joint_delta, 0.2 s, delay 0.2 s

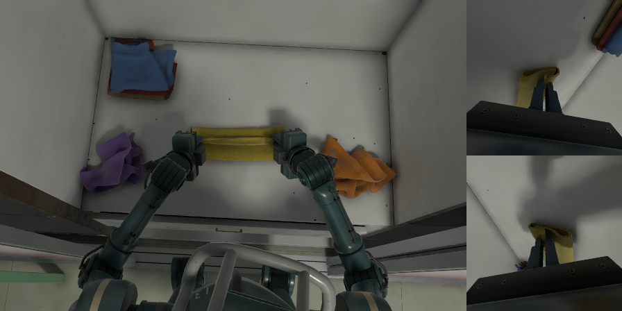R joints 18 16 -25 113 21 -81 113, 500 -96 812, 56 31 -77, -79 -8 -61, 6. L joints 15 17 -28 118 13 -83 125, 486 109 813, 61 -21 -76, 79 7 61, 6. Torso joints 341. Base. Camera 146 14 1916, 27 0 -96, 5 -100 1

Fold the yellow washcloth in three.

R487504497507490518498499 L487505498507489518500501 B500500500
